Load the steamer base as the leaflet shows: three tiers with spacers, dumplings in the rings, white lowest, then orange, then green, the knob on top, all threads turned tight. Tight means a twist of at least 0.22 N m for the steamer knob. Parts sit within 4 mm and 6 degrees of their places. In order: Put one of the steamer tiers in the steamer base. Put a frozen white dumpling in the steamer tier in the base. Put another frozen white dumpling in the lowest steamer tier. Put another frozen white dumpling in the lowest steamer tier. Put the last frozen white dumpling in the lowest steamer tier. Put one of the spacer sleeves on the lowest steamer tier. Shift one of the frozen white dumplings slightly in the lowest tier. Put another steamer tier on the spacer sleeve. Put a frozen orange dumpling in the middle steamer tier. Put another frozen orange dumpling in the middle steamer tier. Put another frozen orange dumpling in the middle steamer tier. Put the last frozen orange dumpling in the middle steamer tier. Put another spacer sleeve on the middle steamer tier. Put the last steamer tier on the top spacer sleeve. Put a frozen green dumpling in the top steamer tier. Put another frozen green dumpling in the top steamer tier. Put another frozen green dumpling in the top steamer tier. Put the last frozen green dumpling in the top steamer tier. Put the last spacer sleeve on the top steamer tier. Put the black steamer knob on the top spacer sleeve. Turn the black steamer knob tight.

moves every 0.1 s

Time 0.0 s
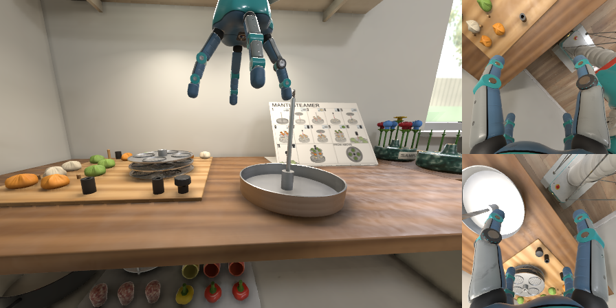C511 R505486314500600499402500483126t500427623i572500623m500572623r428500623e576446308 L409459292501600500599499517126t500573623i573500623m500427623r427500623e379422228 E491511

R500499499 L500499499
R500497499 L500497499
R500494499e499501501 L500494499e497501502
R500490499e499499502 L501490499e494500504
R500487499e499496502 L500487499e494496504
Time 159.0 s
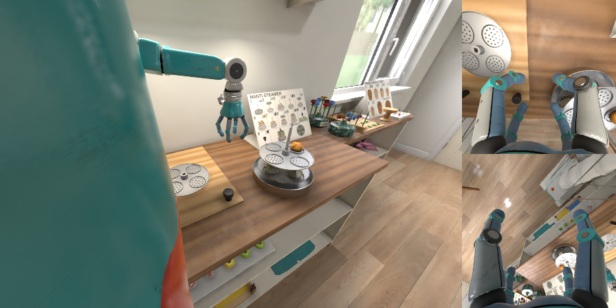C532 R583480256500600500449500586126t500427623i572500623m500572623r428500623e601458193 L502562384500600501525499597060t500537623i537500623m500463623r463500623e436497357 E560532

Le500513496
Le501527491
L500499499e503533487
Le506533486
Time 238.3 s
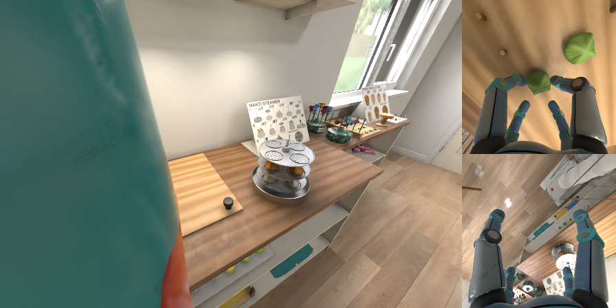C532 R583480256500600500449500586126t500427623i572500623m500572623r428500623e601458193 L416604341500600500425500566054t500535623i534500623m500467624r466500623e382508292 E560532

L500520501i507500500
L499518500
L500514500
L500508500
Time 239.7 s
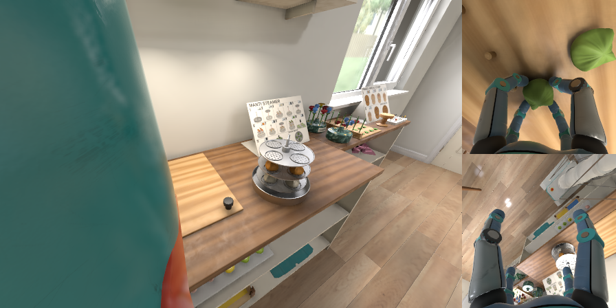C532 R583480256500600500449500586126t500427623i572500623m500572623r428500623e601458193 L416612341499600500425499566046t500529623i531500623m500470624r470500623e385513293 E560532

Lt500499500i499500500m500501500r506500500
Lt500498499i498500499m500503499r502500499
Lt500497499i495500499m500506498r504500499
L500491499r503500498
L500476499m500505498
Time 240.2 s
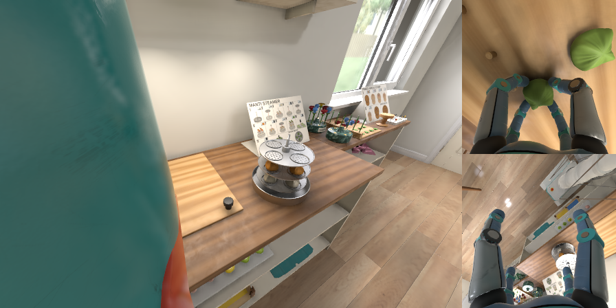C532 R583480256500600500449500586126t500427623i572500623m500572623r428500623e601458193 L416611341499600500425499566044t500529623i530500623m500471624r472500624e384513293 E560532

L499468500i496500499e488477502
L499469499e489477502
L500478500e493485500
hold
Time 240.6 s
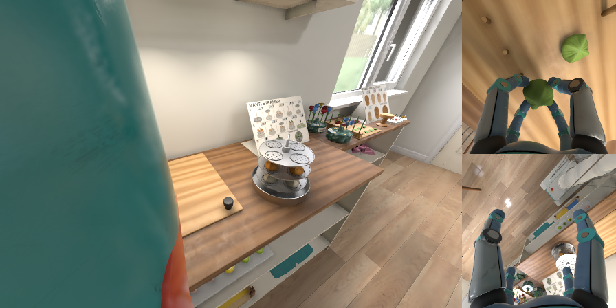C532 R583480256500600500449500586126t500427623i572500623m500572623r428500623e601458193 L416599341499600501425499566043t500528623i530500624m500472623r472500623e380504293 E560532

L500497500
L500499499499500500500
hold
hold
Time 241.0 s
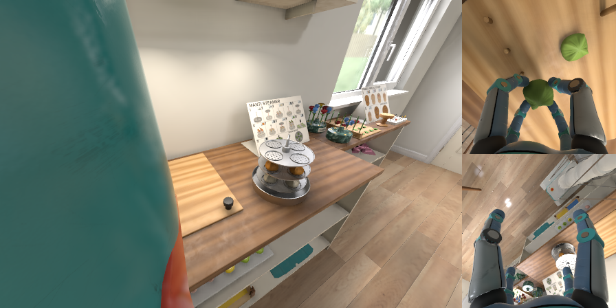C532 R583480256500600500449500586126t500427623i572500623m500572623r428500623e601458193 L416598341499600500425500566043t500528623i530500623m500472623r472500623e380504293 E560532

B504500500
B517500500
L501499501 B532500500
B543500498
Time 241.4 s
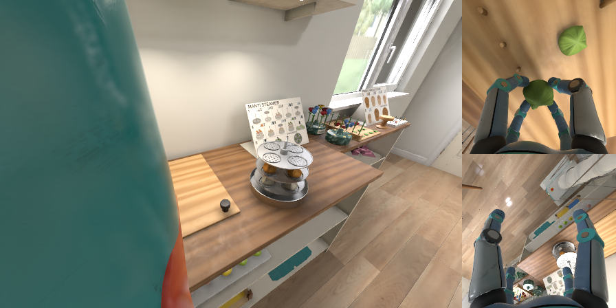C532 R583480256500600500449500586126t500427623i572500623m500572623r428500623e603458194 L417599341500600500425500566042t500528623i530500623m500472623r472500623e382504294 E560532

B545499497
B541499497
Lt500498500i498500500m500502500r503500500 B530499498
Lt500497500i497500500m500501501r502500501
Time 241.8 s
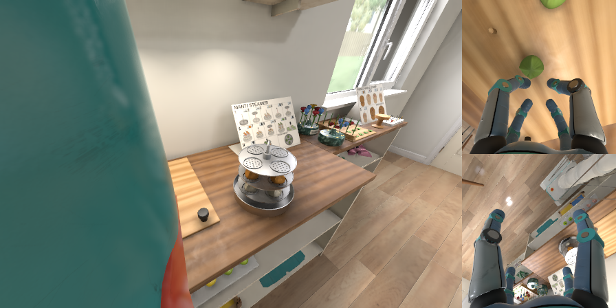C533 R583480256499600499449500586126t500427623i572500623m500572623r428500623e600458193 L416598340499600499425500566037t500526623i526500623m500476622r475500622e379504293 E560532

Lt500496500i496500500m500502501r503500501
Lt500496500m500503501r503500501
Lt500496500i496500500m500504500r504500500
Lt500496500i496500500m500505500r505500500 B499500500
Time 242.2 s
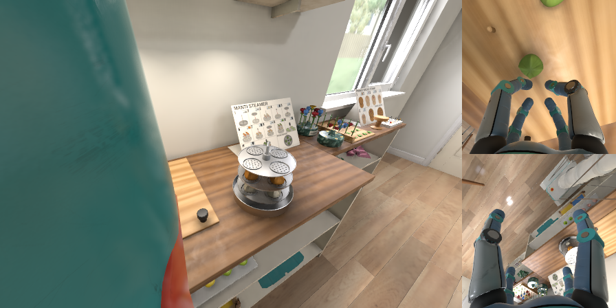C532 R583480256500600500449500586126t500427623i572500623m500572623r428500623e602458194 L416598341499600500425500566030t500521623i523500623m500478623r478500623e380504294 E560532

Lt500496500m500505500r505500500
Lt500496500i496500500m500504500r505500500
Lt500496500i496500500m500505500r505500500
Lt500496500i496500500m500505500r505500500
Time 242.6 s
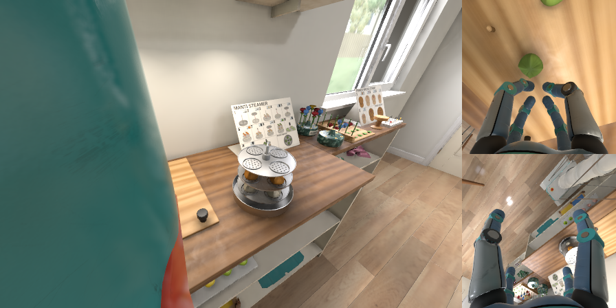C532 R583480256500600500449500586126t500427623i572500623m500572623r428500623e602458194 L416598341500600500425500566020t500516623i518500623m500483623r484500623e380504294 E560532

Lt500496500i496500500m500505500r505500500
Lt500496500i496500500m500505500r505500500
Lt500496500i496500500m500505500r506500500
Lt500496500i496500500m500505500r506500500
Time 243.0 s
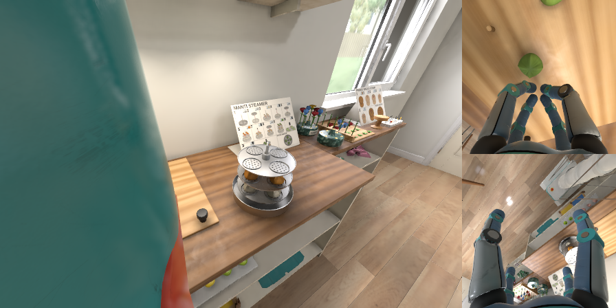C532 R583480256500600500449500586126t500427623i572500623m500572623r428500623e601458194 L416598341499600500425500566010t500512623i514500623m500488623r489500624e380504293 E560532

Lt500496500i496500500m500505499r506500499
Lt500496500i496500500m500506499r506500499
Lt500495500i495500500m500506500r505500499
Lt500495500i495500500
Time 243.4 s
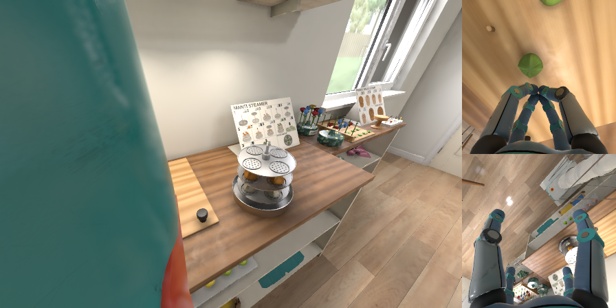C532 R583480256500600500449500586126t500427623i572500623m500572623r428500623e601458193 L416598341499600500425500566002t500508624i510500623m500492624r493500624e380504293 E560532

Lt500495500i495500500
Li494500499
Lt500507498i505500499m500493498r494500498
Lt500515499i513500498m500485498r486500498
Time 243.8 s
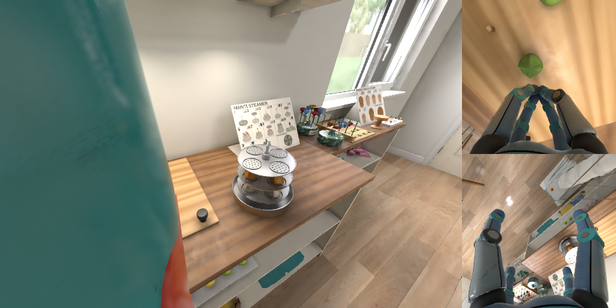C532 R583480256500600500449500586126t500427623i572500623m500572623r428500623e601458193 L416598341499600500425500566002t500508625i509500624m500492625r492500625e380504293 E560532

Lt500522499i522500499m500477499r478500499
Lt500523500i527500500m500473500r473500500
Lt500519499
hold
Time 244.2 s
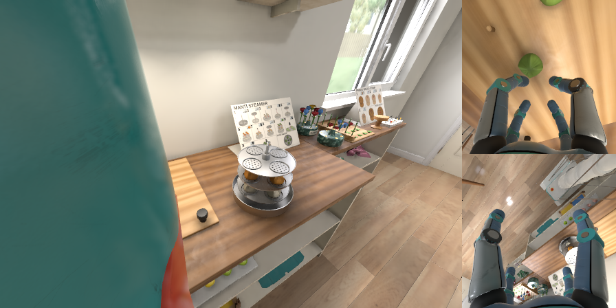C532 R583480256500600500449500586126t500427623i572500623m500572623r428500623e601458193 L416598341499600500425500566052t500533624i533500623m500467624r467500623e380504293 E560532

hold
hold
hold
hold
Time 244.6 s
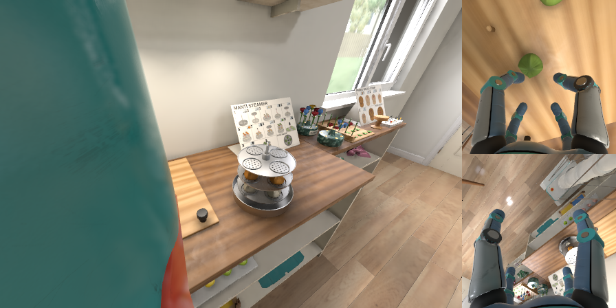C532 R583480256500600500449500586126t500427623i572500623m500572623r428500623e601458193 L416598341499600500425500566063t500538623i538500623m500462623r462500623e380504293 E560532

L495500497500501500500
L487501492500503500500
L483501489500504499500
L486501491501503499500
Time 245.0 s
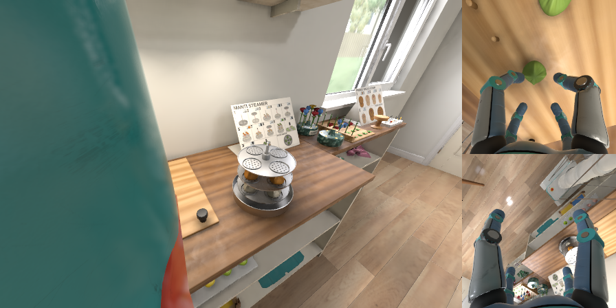C532 R583480256500600500449500586126t500427623i572500623m500572623r428500623e601458193 L412599338500600500428500569063t500538623i539500623m500462623r462500623e379502291 E560532

L490500494501502500500
L494500497
hold
hold
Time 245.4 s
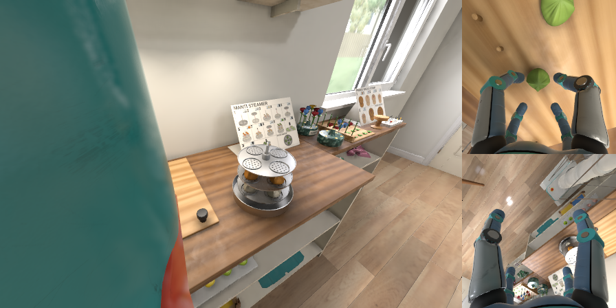C532 R583480256500600500449500586126t500427623i572500623m500572623r428500623e601458193 L409599336500600500429500570063t500538623i539500623m500462623r462500623e378500289 E560532

L500499499
hold
hold
hold
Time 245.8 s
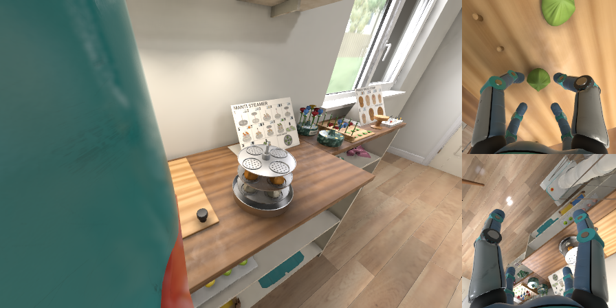C532 R583480256500600500449500586126t500427623i572500623m500572623r428500623e601458193 L409599336500600500429500570063t500538623i539500623m500462623r462500623e378500289 E560532

L500509500499501500500
L499519499
L499521500
L500519500
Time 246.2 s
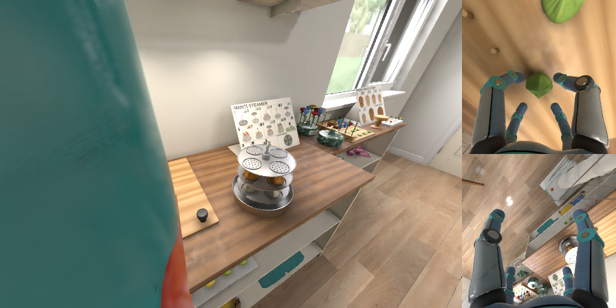C532 R583480256500600500449500586126t500427623i572500623m500572623r428500623e601458193 L409606336500600499429500571063t500538623i539500623m500462623r462500623e380505290 E560532

L500517500
L500514499
L500507500
hold
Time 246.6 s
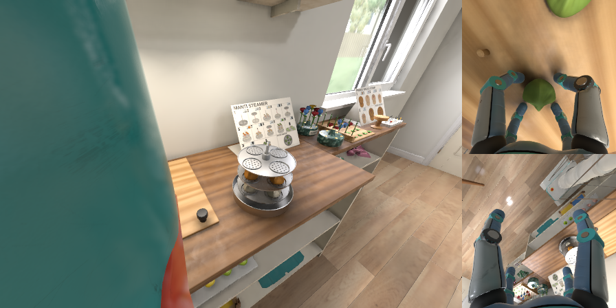C532 R583480256500600500449500586126t500427623i572500623m500572623r428500623e601458193 L409612336500600499429500571063t500538623i539500623m500462623r462500623e382509290 E560532

L500499500
hold
Lt500496500i496500500m500505500r504500500
Lt500495500i495500500r505500500
Li495500500m500505500r505500500
Lt500495500i495500500m500506500r505500500
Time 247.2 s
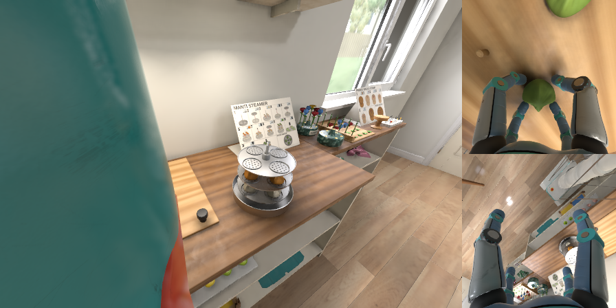C532 R583480256500600500449500586126t500427623i572500623m500572623r428500623e601458193 L409612336500600500429500571054t500534623i534500623m500467623r466500623e382510290 E560532

Lt500495500i495500500m500506500r505500500
Lt500495500i495500500m500506500r505500500
Lt500495500i495500500m500506500r505500500
Lt500500501i495500500m500501500r505500500
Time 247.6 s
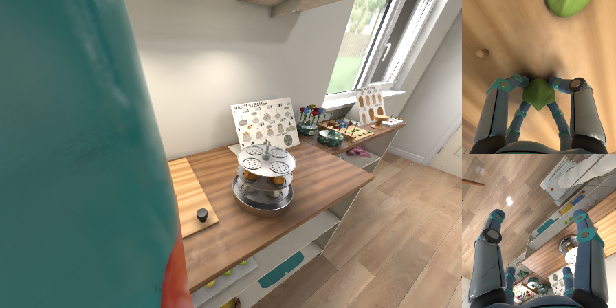C532 R583480256500600500449500586126t500427623i572500623m500572623r428500623e601458193 L409612336500600500429500571044t500529623i530500624m500471624r471500623e382510290 E560532

Lt500501500i499500500r503500500
Lt500497499i496500499m500505498r504500499
L500497500
L500484500
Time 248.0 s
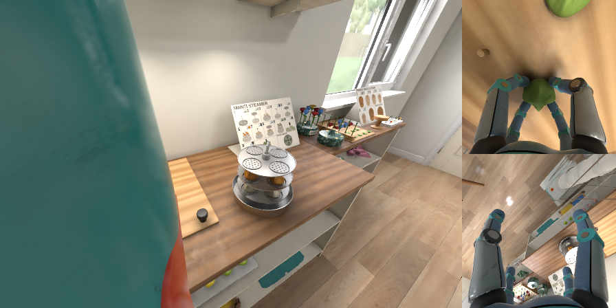C532 R583480256500600500449500586126t500427623i572500623m500572623r428500623e601458193 L409611336500600499429500571044t500529623i529500624m500472623r472500624e382509290 E560532

L502468501
L511461504500502500500
L524462510500505500500
L535468515500508500500e500490524
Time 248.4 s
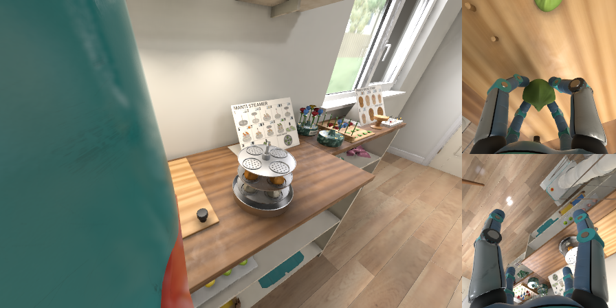C532 R583480256500600500449500586126t500427623i572500623m500572623r428500623e601458194 L416596339500600500433500574044t500529623i529500624m500472623r472500623e379501292 E560532

L542475518500510500500
L545478519500510499500
L545478518500510499500
L545478517500510500500
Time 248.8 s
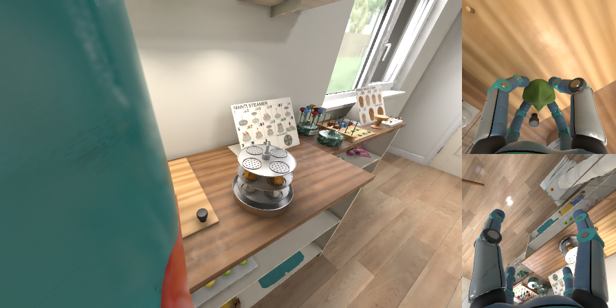C532 R583480256500600500449500586126t500427623i572500623m500572623r428500623e601458194 L435586347500600500445500584044t500529623i529500624m500472623r472500623e382502305 E560532

L544478517500510500500
L545478518499510500500
L546478518499510500500
L545478517500510500500
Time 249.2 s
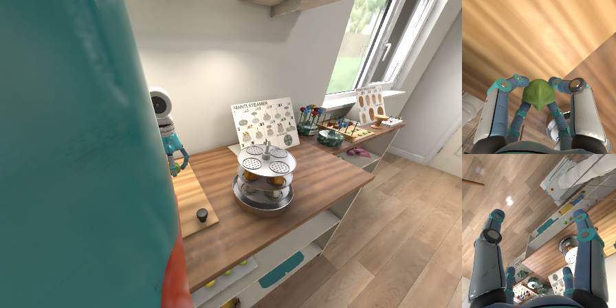C532 R583480256500600500449500586126t500427623i572500623m500572623r428500623e601458193 L455577355500600499459501591044t500529623i529500624m500472623r472500623e391505322 E560532

L545478516500510500500
L545478516500510500500
L545478516500510499500
L546478516500510499500
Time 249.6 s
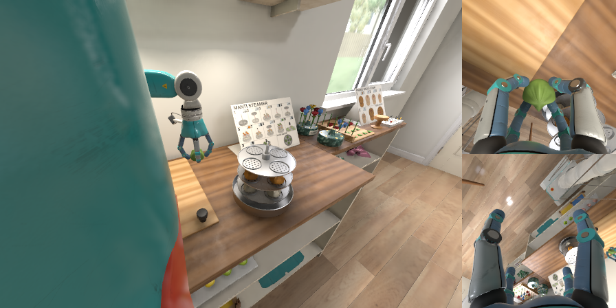C532 R583480256500600500449500586126t500427623i572500623m500572623r428500623e601458193 L475568362500600499473501596043t500529623i529500624m500472623r472500623e405506336 E560532

L547478516500510500500
L546479515500510500500
L546478515501510500500
L546478514500510499500
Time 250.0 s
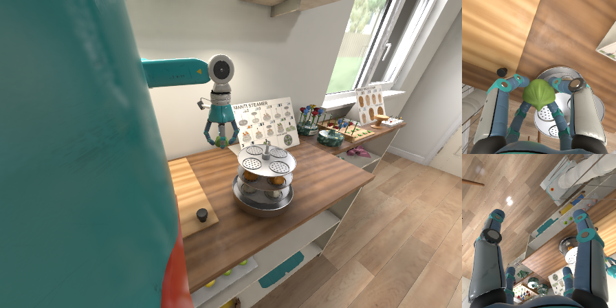C532 R583480256500600500449500586126t500427623i572500623m500572623r428500623e601458193 L496559369500600500488500599043t500529623i529500624m500472623r472500623e424507348 E560532

L546478513500509499500
L547479512501510500500
L548481510501510500500
L550486507500510499500
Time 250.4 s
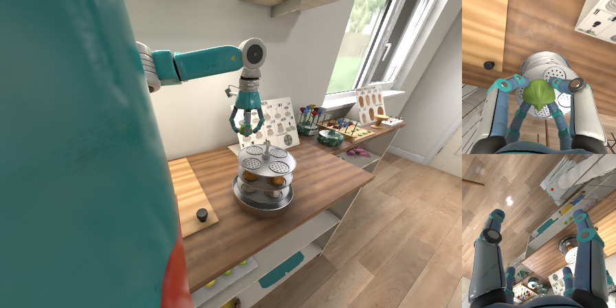C532 R583480256500600500449500586126t500427623i572500623m500572623r428500623e601458193 L516551374500600500503500600043t500529623i529500624m500472623r472500623e444507355 E560532

L552491502500510499500
L553495498500510500500
L550499496501510500500
L544509493501508499500
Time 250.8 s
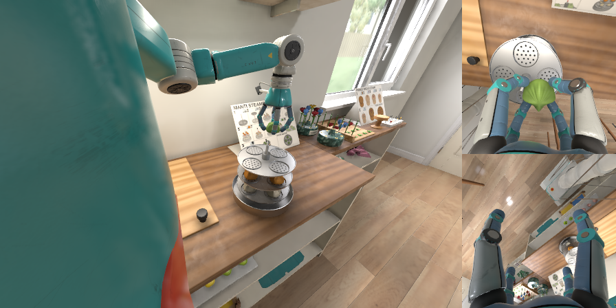C532 R583480256500600500449500586126t500427623i572500623m500572623r428500623e601458193 L539551374500600500518500598043t500529623i529500624m500472623r472500623e467506355 E560532

L535518491500506499500
L520521491
L508518493501501500500
L501512495
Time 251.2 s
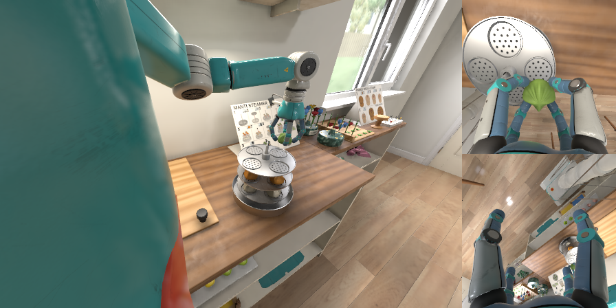C532 R583480256500600500449500586126t500427623i572500623m500572623r428500623e601458193 L547560370499600500522500598043t500529623i529500624m500472623r472500623e477509352 E560532

L499504497
L499500499500500499500
hold
hold
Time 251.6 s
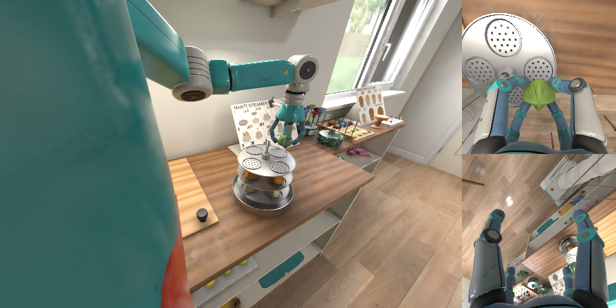C532 R583480256499600500449500586126t500427623i572500623m500572623r428500623e601458193 L547561370500600500522500598043t500529623i529500624m500472623r472500623e477510352 E560532

hold
L499498499
hold
hold
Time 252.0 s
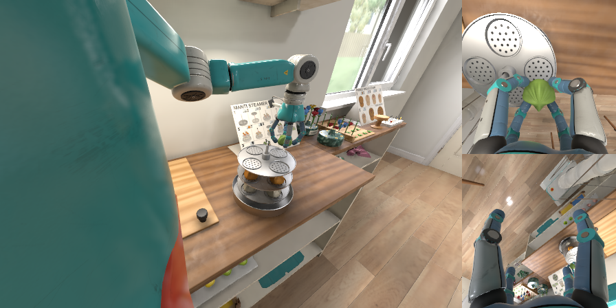C532 R583480256499600500449500586126t500427623i572500623m500572623r428500623e601458193 L547560370500600500522500598043t500529623i529500624m500472623r472500623e477510352 E560532

hold
hold
L499498499
L498498499
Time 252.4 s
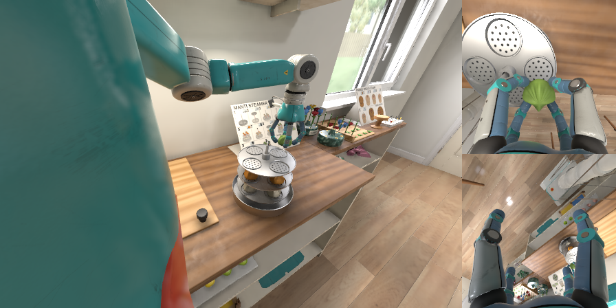C532 R583480256499600500449500586126t500427623i572500623m500572623r428500623e601458193 L547560370500600500522500598043t500529623i529500624m500472623r472500623e477510352 E560532

hold
hold
hold
L496510505
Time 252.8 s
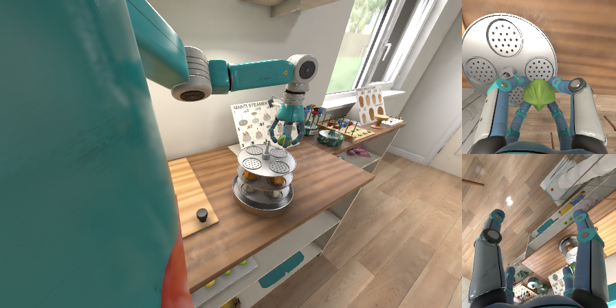C532 R583480256500600500449500586126t500427623i572500623m500572623r428500623e601458193 L547561370500600500522500598043t500529623i529500624m500472623r472500623e476510352 E560532

L493522510
L493525508
L496519504e501509494
L498510501
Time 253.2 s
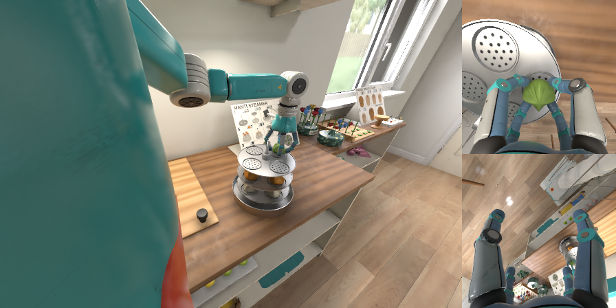C532 R583480256500600500449500586126t500427623i572500623m500572623r428500623e601458193 L544571373500600500522500598043t500529623i529500624m500472623r472500623e476513350 E560532

L500502499500500500500
hold
hold
Lm500503500r503500499
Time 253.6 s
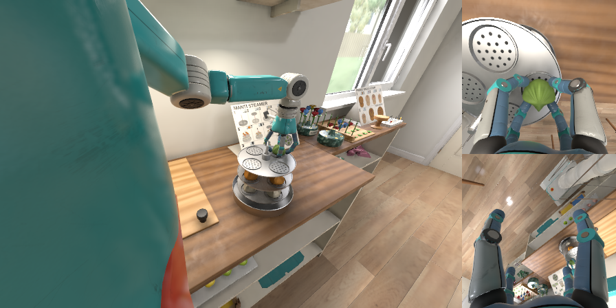C532 R583480256499600500449500586126t500427623i572500623m500572623r428500623e601458193 L545572373500600499522501598043t500529623i529500624m500472623r472500623e476514349 E560532

Lt500499500i499500500m500501500r501500500
Lt500501500i501500500m500499500r499500500
Lt500502500i502500500m500498500r498500500
Lt500504500i504500500m500497500r496500500
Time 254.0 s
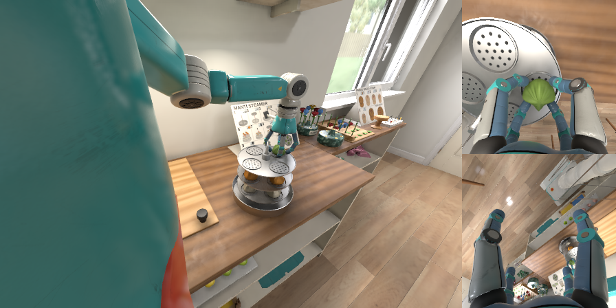C532 R583480256499600500449500586126t500427623i572500623m500572623r428500623e601458193 L545572373500600500522500598047t500531623i531500624m500470624r470500624e476514349 E560532

Lt500505500i505500500m500496500r495500500
Lt500506500i507500500m500493500r493500500
Li505500500
hold
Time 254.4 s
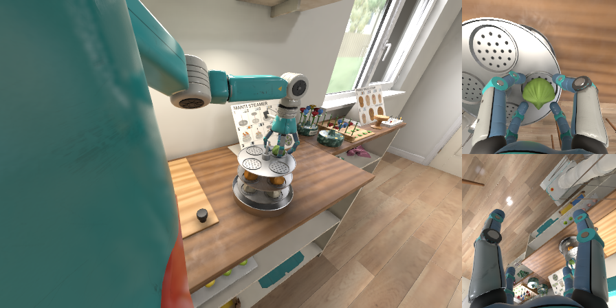C532 R583480256500600500449500586126t500427623i572500623m500572623r428500623e601458193 L545571373500600500522500598059t500537623i537500624m500464624r464500624e476514349 E560532

Li501500499
L499496500
L499483500
L499467499
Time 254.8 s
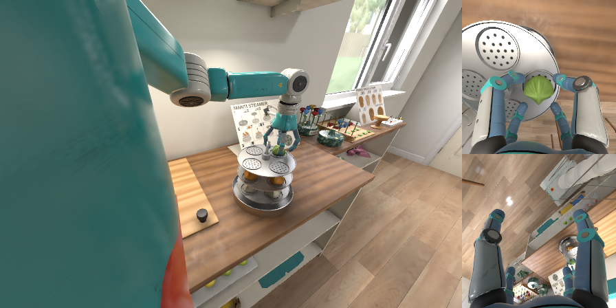C532 R583480256499600500449500586126t500427623i572500623m500572623r428500623e601458193 L544567373500600500522500598060t500537623i537500623m500463624r463500624e476513350 E560532

L498454499500499500500
L494452500500498500500
L477467502500494500500
L458485503500490500500
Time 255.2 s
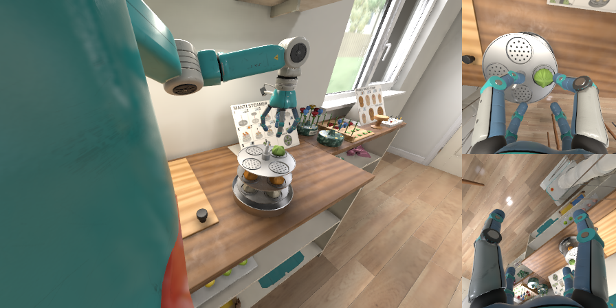C532 R583480256499600500449500586126t500427623i572500623m500572623r428500623e601458193 L538551374500600500515500599061t500537623i537500623m500463624r463500624e470506355 E560532

L447495503499488500500e451504504
L445498502499487500500
L446503500500486501500
L448507497500486501500
